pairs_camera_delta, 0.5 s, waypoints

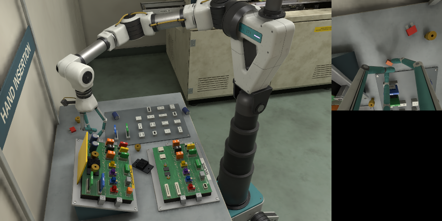R -304 101 1273, 1 79 61, 45 -55 71, 31, tips 0 21 185, 19 11 200, -19 11 199. Base. Camera 892, -1 -79 -61

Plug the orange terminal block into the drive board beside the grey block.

position x=+1 y=+21 z=+16 rotation rx=+0.1 ry=+0.0 rz=+0.0 grip=-1 thumb thumb_x=+0 thumb_y=+0 thumb_z=+0 index index_x=+0 index_y=+0 index_z=+0 middle middle_x=+0 middle_y=+0 middle_z=+0 | base forward=+0 left=+0 turn_left=+0.0
